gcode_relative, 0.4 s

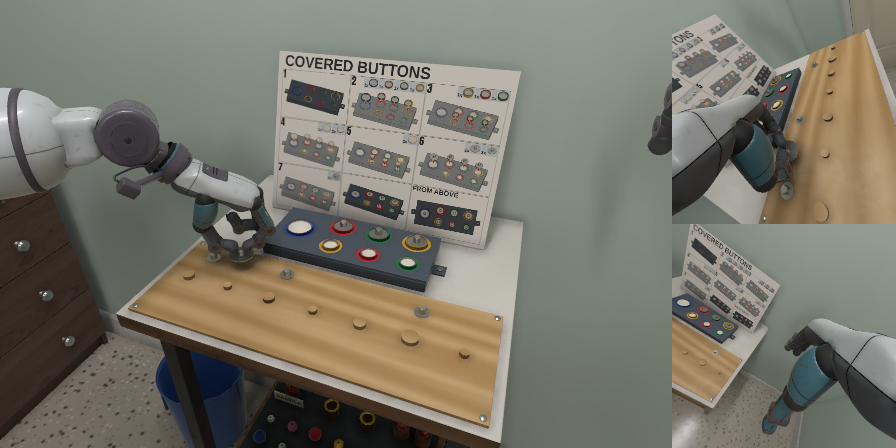R 663 -413 326, 0 0 -100, 100 0 0, 119, tips 21 -14 152, 30 130 154, 6 130 155. L 808 97 26, 4 -6 -100, -52 85 -7, 0, tips 24 -43 133, 28 -69 136, 9 -54 88. Camera 283 -259 486, 78 28 -55, 33 -94 -1

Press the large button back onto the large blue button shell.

T1 G91 G1 X0.0 Y-0.1 Z0.0
T2 G91 G1 X52.9 Y-30.9 Z23.7 A0.1 B0.0 C-2.7 S0.0
T2 M100 (thumb) 0.0 -1.1 0.3
T2 M100 (index) 0.2 0.1 0.6
T2 M100 (middle) 0.0 -0.1 -4.6
